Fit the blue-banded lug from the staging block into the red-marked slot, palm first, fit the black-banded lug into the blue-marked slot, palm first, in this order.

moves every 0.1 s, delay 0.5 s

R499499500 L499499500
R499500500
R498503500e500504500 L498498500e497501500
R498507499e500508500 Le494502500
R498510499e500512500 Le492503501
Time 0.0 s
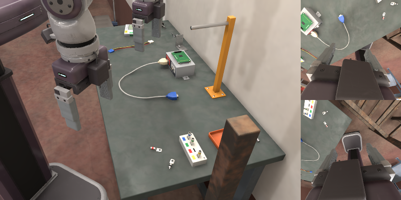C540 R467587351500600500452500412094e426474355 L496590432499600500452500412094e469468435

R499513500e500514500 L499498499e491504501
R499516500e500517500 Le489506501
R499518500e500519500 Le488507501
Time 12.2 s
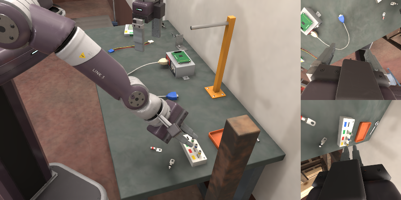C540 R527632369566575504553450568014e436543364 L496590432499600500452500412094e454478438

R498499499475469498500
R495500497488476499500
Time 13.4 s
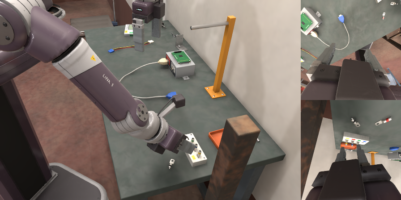C540 R522634366559574531436519575036e442538353 L496590432499600500452500412094e454478438

R489506494508485502500
R491511495506489501500
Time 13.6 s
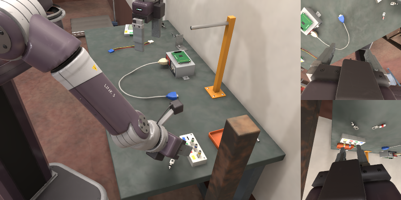C540 R519635365552572545425513565036e444541346 L496590432499600500452500412094e454478438

R493513497504493500500
R496509499502497500500
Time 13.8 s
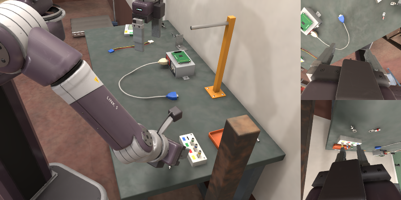C540 R517635364547571553420509559036e444543344 L496590432499600500452500412094e454478438

R498503500501499500500
R499500500
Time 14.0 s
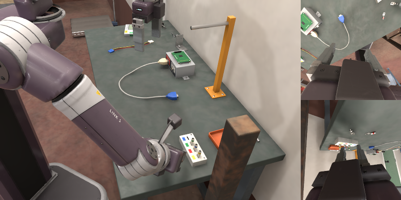C540 R514637362536567564411503546036e445552338 L496590432499600500452500412094e454478438

R499500500
R499500500
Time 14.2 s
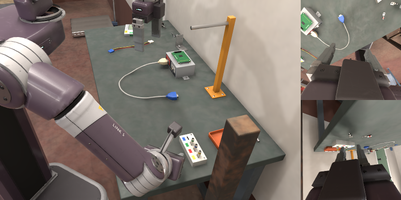C540 R513640361531565569408501540036e445558337 L496590432499600500452500412094e453478438

hold
hold
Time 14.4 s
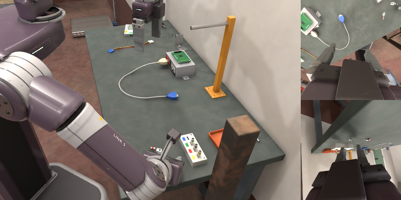C540 R512642361529564571407500538036e444560336 L496590432499600500452500412094e453478438

hold
hold
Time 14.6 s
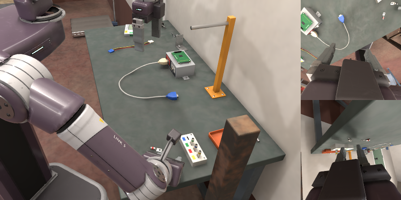C540 R512642361529564571407500538036e444561336 L496590432499600500452500412094e454478438

R499499500
hold
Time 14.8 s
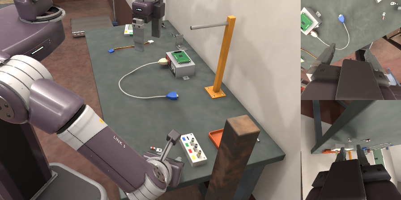C540 R512642361529564571407500538036e444561336 L496590432499600500452500412094e454478438

hold
R499505502
R500511503500500499481
R500512503
R500509502
R499505501499501500500
R499502500
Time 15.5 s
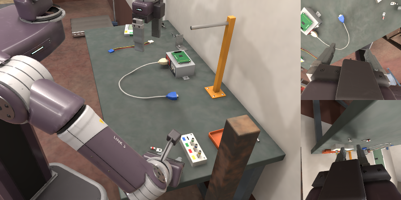C540 R512642361529564571407500538036e444562337 L496590432499600500452500412094e454478438

hold
hold
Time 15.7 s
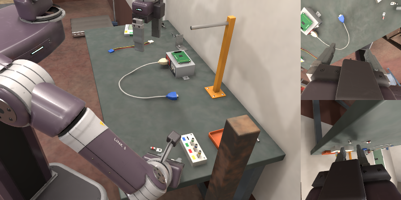C540 R512645362529564571407500538024e444564337 L496590432499600500452500412094e454478438

hold
R499499500500500500483
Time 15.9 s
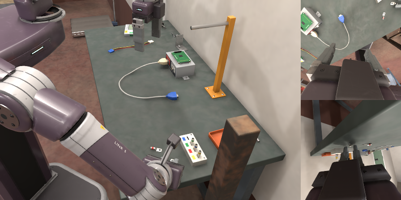C540 R513647362529564571407501538017e444567338 L496590432499600500452500412094e454478438

hold
R498499500
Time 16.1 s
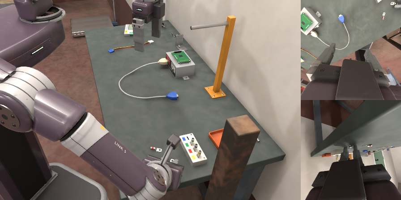C540 R513648362530565570408501538017e444568338 L496590432499600500452500412094e454478438

hold
hold
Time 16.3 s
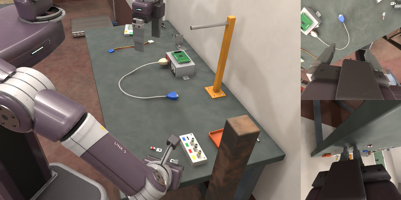C540 R513648362530565570408501538017e444568338 L496590432499600500452500412094e454478438

hold
R499490500
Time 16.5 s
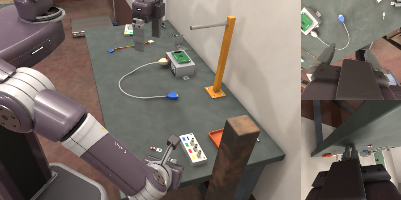C540 R513648362530565570408501538007e444568338 L496590432499600500452500412094e454478438

R499482501501501500500
R502476505501505500500
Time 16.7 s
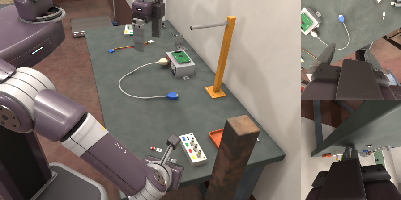C540 R513648362530565570408501538007e444568338 L496590432499600500452500412094e454478438

R504474510501509500500
R506476514500513501500
R507481515499515501500
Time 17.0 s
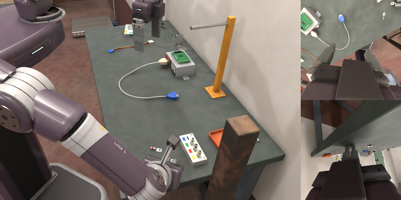C540 R512648362530565570408501538007e444566338 L496590432499600500452500412094e454478438

R507487514498516501500
R506491513496516501500
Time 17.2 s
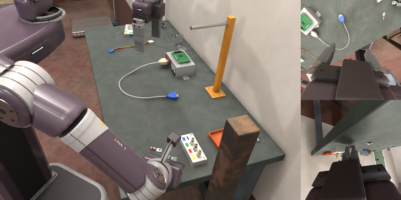C540 R513643362531564570408500540007e445559338 L496590432499600500452500412094e454478438

R506493513495516502500
R506493513494516502500
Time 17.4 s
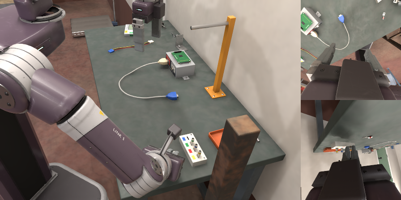C540 R514638365537564567412500548007e445551340 L496590432499600500452500412094e454478438

R506494513494516502500
R505495512493516502500
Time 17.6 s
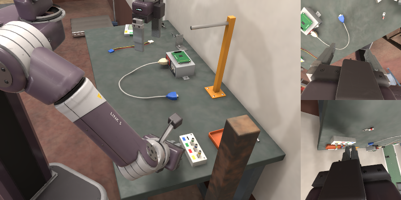C540 R516635368543564564417500556007e445547342 L496590432499600500452500412094e454478438

R505495511493516502500
R504496510496517502500
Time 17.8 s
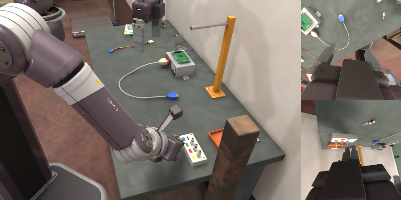C540 R518633371551567554426501567007e444540349 L496590432499600500452500412094e454478438

R502497507506522506500
R500498503518528509500
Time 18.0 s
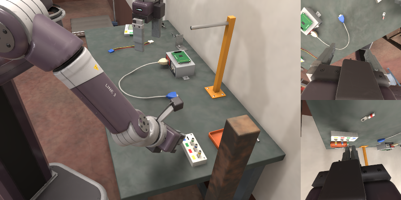C540 R520631374556570545435503576007e443537354 L496590432499600500452500412094e454478438

R499499500526532510500
R500499499530535511500
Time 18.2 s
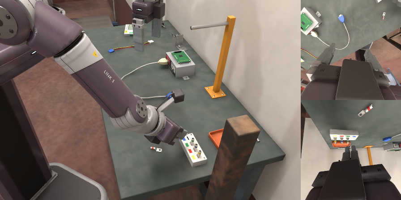C540 R521631377559573534444506583007e442535360 L496590432499600500452500412094e454478438

R499499499531537512500
R499499500530537512500
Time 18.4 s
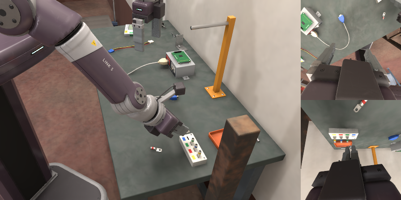C540 R522630379561575525456506590007e441534363 L496590432499600500452500412094e454478438

R499499500530537512500
R499498500530537512500
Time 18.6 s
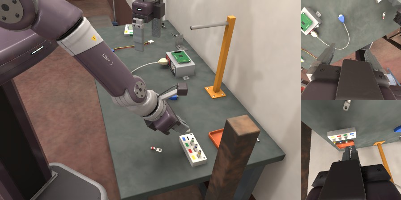C540 R522630379561575523478488597007e442533364 L496590432499600500452500412094e454478437

R498499499530537512500
R498499499531537512500
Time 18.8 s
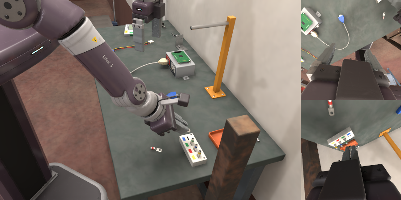C540 R522630379562575524506465593007e444532363 L496590432499600500452500412094e454478438

R499499500531537512500
R499498500531538512500
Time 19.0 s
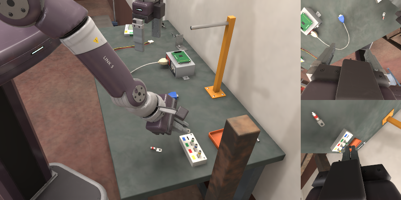C540 R522630379562575524535447577007e445531364 L496590432499600500452500412094e454478438

R499499500531537512500
R499499500531537512500
